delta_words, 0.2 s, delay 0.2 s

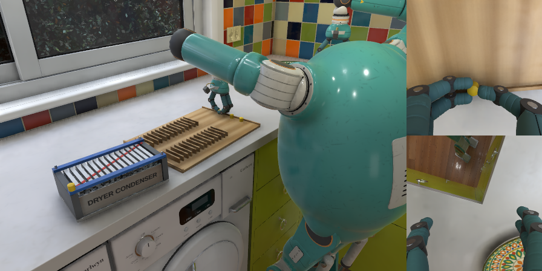R 516 324 1287, -1 100 0, -90 -1 43, 126, tips 0 -75 146, 12 74 147, -12 74 147. L 52 510 1231, 0 100 0, -63 0 78, 6, tips 0 13 129, 12 -10 131, -12 -10 130. Base. Camera 525, -1 45 89, 100 3 0

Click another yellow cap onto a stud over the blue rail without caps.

R right 0 tipaway 0 L left 5 up 59 near 4 tipaway 0 close 6t500495498i500506498m500504498
